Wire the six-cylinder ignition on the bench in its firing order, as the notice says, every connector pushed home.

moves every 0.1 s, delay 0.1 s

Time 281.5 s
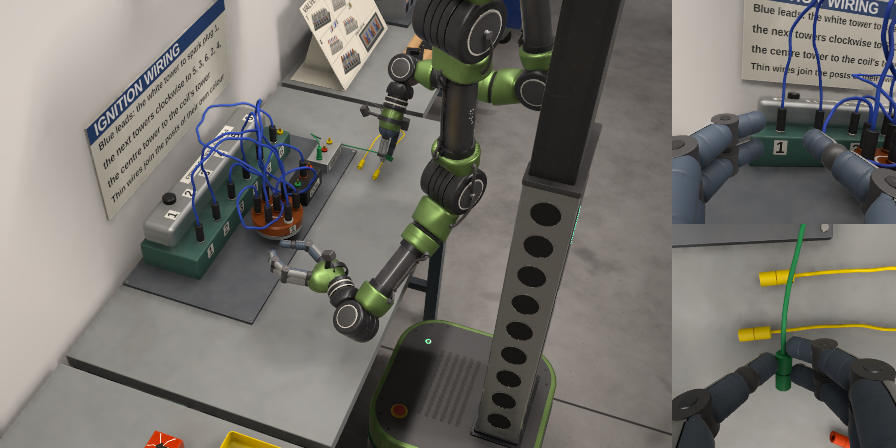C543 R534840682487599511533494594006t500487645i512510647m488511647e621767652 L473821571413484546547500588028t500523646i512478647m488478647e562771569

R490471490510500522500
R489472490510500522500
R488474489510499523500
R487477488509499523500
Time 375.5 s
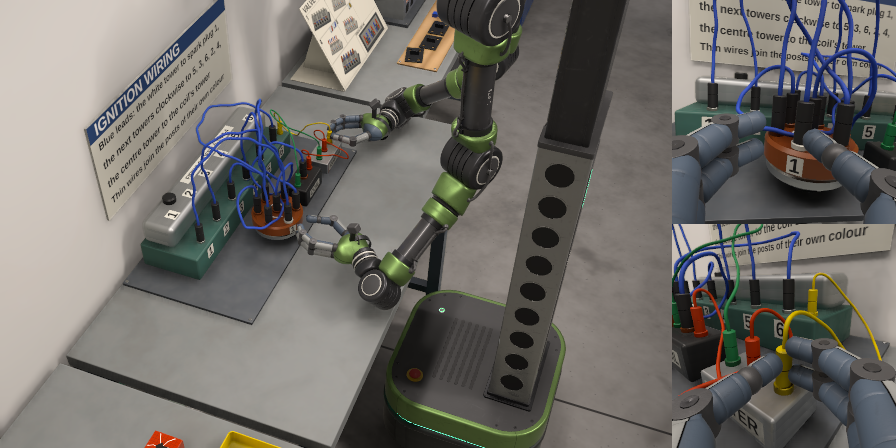C543 R501840701405497468468493595002t500490643i512510646m488510646e600781703 L486831602413484546547500588028t500523646i512478647m488478647e575781600

R501499499t500505499i500494498m500494498
R501498499t500503499i500496498m500496498
R501498499t500503499
Ri500495498
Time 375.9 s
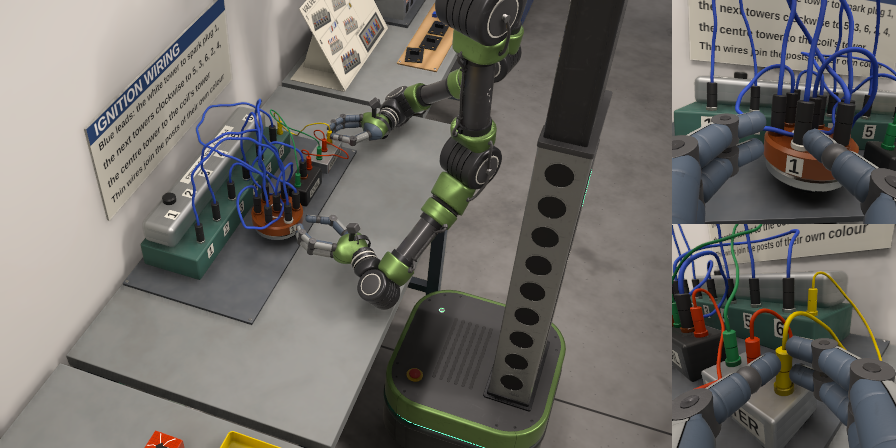C543 R501839701405498468468494595004t500489644i512510647m488511647e602781702 L486831602413484546547500588028t500523646i512478647m488478647e575781600

hold
hold
Rm500495498
Rt500501500i500498499m500498499
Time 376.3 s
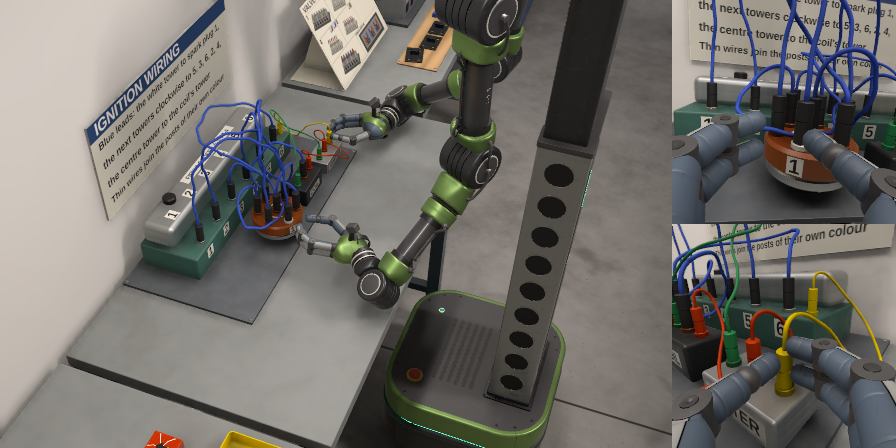C543 R501839701405499468468494595005t500489644i512510647m488511647e603781701 L486831602413484546547500588028t500523646i512478647m488478647e575781601

Rt500496501i500504500m500503500
Rt500493501i500507500m500506500
Rt500492501i500508500m500506500
Rt500495500i500505500
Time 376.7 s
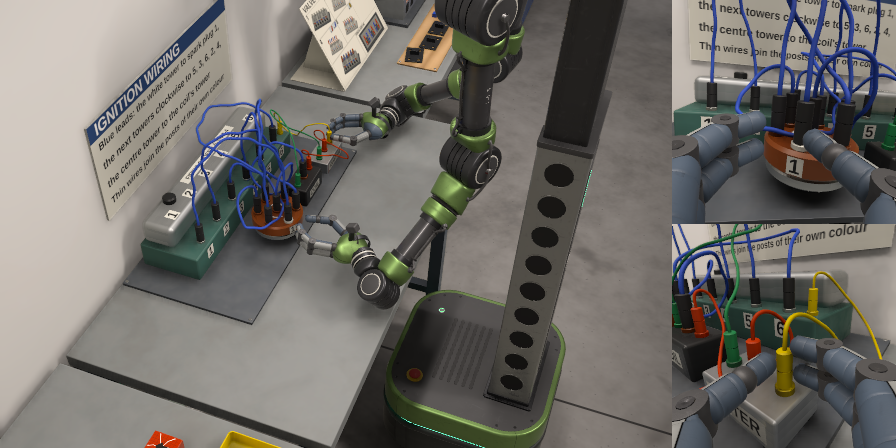C543 R501839701405499468468494595014t500484645i512514647m488515647e603781701 L486831602413484546547500588028t500523646i512478647m488478647e575781600

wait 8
R501499500
R505495501
R510490503 L501500498
R517485505 L502499492500497500500
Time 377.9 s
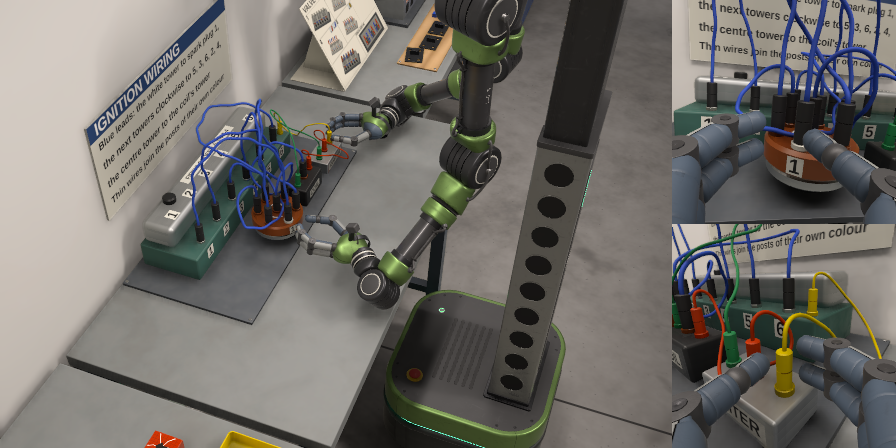C543 R501839701405499468468494595020t500481645i512518647m488518647e603781701 L486831602413484546547500588028t500523646i512478647m488478647e575781600

R524481507 L503498484500494500500
R533479510 L504496474500491500500
R540478512 L505495466500488500500
R544479514 L505495460500486500500
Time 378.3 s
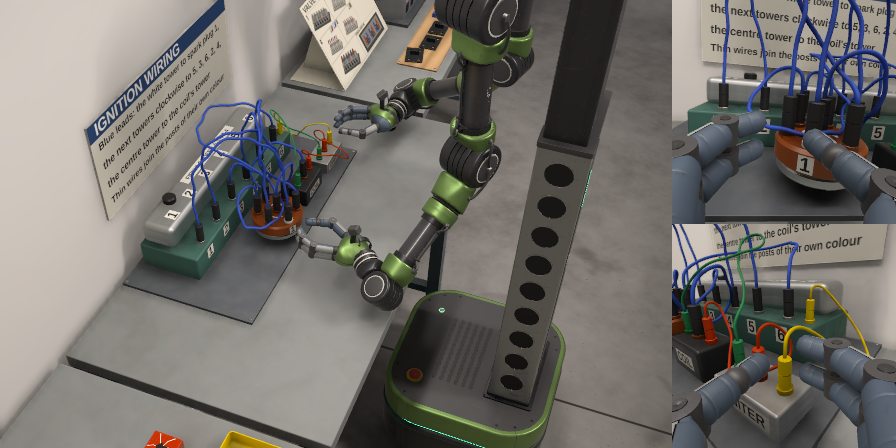C543 R508833703405499468468494595020t500481645i512518647m488518647e610781696 L486831598411484542542500591028t500523646i512478647m488478647e575781601

R544479514 L505495459500486500500
R539482512 L505496463500487500500
R531486509 L504496470500489500500
R519491505 L503497481
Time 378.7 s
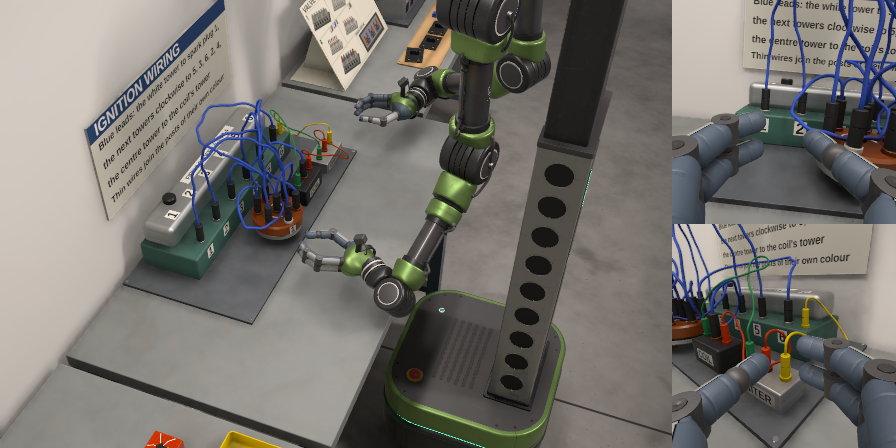C543 R521827708405499468468494595020t500481645i512518647m488518647e617780688 L487829585405484528529500596028t500523646i512478647m488478647e574781603

R510495503
hold
hold
hold
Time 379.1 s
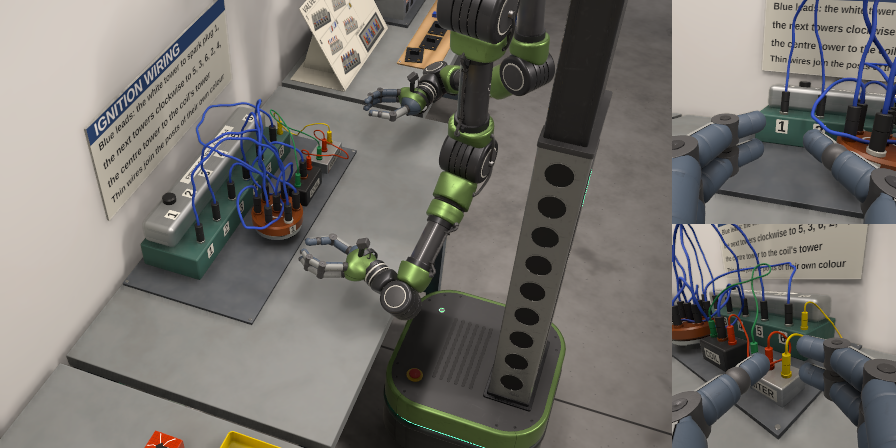C543 R526825709405499468468494595020t500481645i512518647m488518647e618780685 L488828580404485523523500597028t500523646i512478647m488478647e574781604

hold
hold
hold
hold
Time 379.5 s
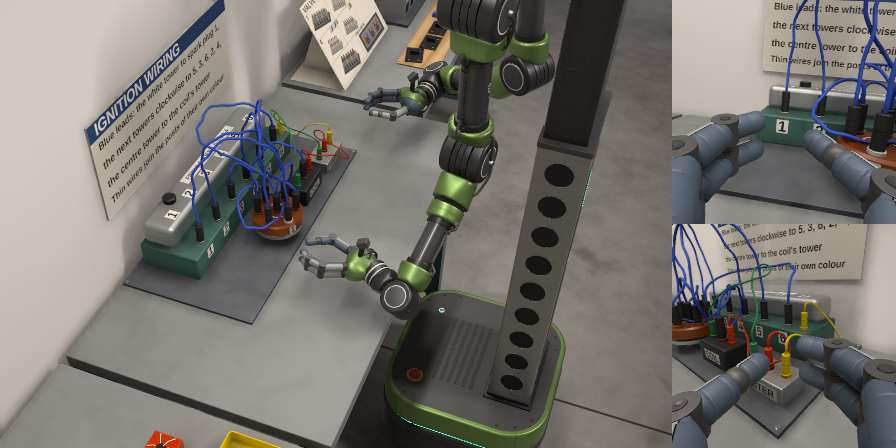C543 R526825709405499468468494595020t500481645i512518647m488518647e618780685 L488828580404484523523500597028t500523646i512478647m488478647e574781604

hold
hold
hold
hold
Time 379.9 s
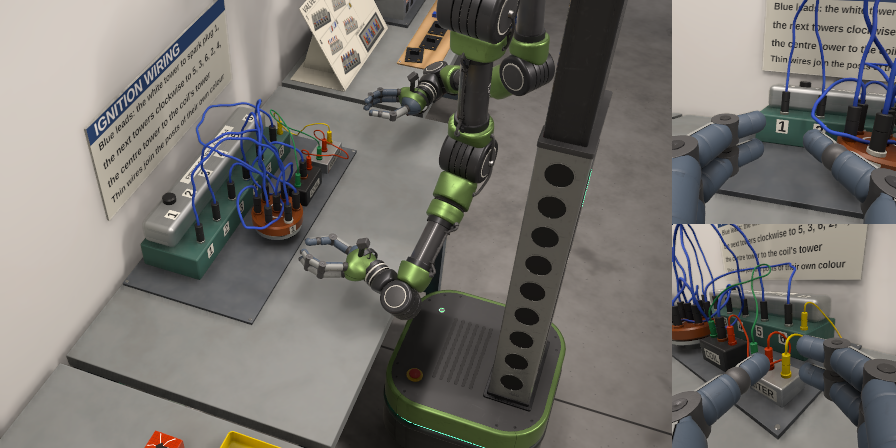C543 R526825709405499468468494595020t500481645i512518647m488518647e618780685 L488829580404484523523500597028t500523646i512478647m488478647e574781604

done
